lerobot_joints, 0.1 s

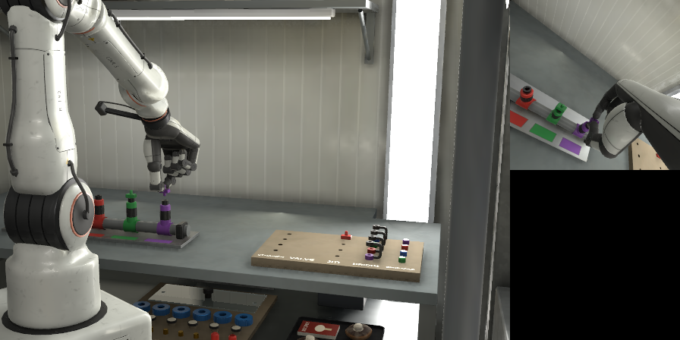R joints -30 -7 128 -11 27 -1, 487 262 120, 0 -1 -100, 89 46 -1, 1, tips 24 50 155, 26 80 157, 9 64 89, -14 61 79, -31 59 72. Torso joints 459. Base. Camera -445 -993 472, 69 70 -19, 71 -70 1
{"j1.pos": -29.8, "j2.pos": -7.4, "j3.pos": 127.7, "j4.pos": -11.3, "j5.pos": 26.8, "j6.pos": -0.6, "grip.pos": 0, "thumb_x.pos": 24.5, "thumb_y.pos": 50.3, "thumb_z.pos": 155.2, "index_x.pos": 25.8, "index_y.pos": 79.9, "index_z.pos": 157.1, "middle_x.pos": 9.3, "middle_y.pos": 64.4, "middle_z.pos": 89.4, "ring_x.pos": -14.0, "ring_y.pos": 61.3, "ring_z.pos": 79.5, "little_x.pos": -31.3, "little_y.pos": 59.0, "little_z.pos": 72.1, "t1.pos": 458.5, "forward.pos": 0.0, "left.pos": 0.0, "turn_left.pos": 0.0}

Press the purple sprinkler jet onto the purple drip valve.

{"j1.pos": -29.9, "j2.pos": -7.0, "j3.pos": 128.2, "j4.pos": -11.3, "j5.pos": 25.8, "j6.pos": 0.0, "grip.pos": 0, "thumb_x.pos": 25.4, "thumb_y.pos": 60.1, "thumb_z.pos": 150.6, "index_x.pos": 27.3, "index_y.pos": 71.0, "index_z.pos": 152.7, "middle_x.pos": 9.3, "middle_y.pos": 64.4, "middle_z.pos": 89.4, "ring_x.pos": -14.2, "ring_y.pos": 61.6, "ring_z.pos": 79.2, "little_x.pos": -30.8, "little_y.pos": 59.0, "little_z.pos": 72.1, "t1.pos": 458.6, "forward.pos": -0.1, "left.pos": 0.0, "turn_left.pos": 0.0}
